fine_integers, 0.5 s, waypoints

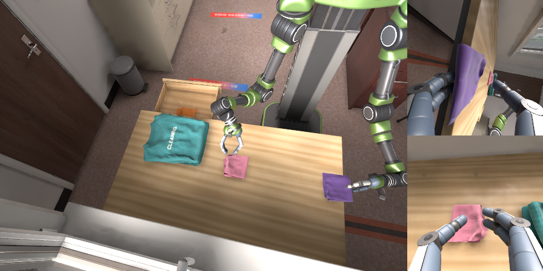R 570 -402 922, 70 1 -71, 3 -100 2, 27, tips 0 -23 146, 12 21 147, -12 21 147. L 616 193 808, 33 -88 -35, 12 -33 94, 62, tips 0 40 145, 12 -39 147, -12 -39 147. Base. Camera 1013 -311 2022, -41 -20 -89, -22 97 -11
57007,-40183,92232,29009,616,11856,2710,0,-2287,14558,1152,2141,14685,-1151,2126,14668,61571,19305,80823,19029,3488,2408,6191,0,4008,14539,1151,-3883,14658,-1152,-3903,14680,0,0,0

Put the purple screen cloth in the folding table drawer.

56990,-40197,92244,28971,636,11830,2705,0,-2302,14564,1152,2176,14676,-1151,2205,14649,61526,19500,80423,18958,3474,2425,5099,0,3508,14539,1152,-3383,14658,-1151,-3403,14680,-7,-12,0
